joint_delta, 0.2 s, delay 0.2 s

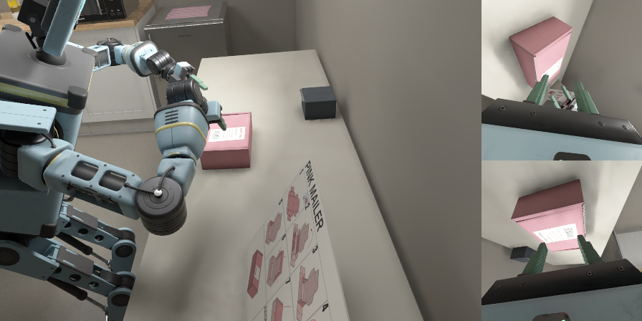R joints 98 37 -61 119 -109 76 5, 498 -55 974, 32 51 -80, -92 37 -13, 59. L joints 88 70 -66 131 69 -27 118, 496 154 990, 55 -74 -39, 45 -13 88, 50. Torso joints 387. Base. Camera 402 -1048 1537, 14 81 -57, 97 -23 -9

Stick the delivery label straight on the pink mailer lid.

R507641567556622506434501 L499500500500499500500500 B500500500
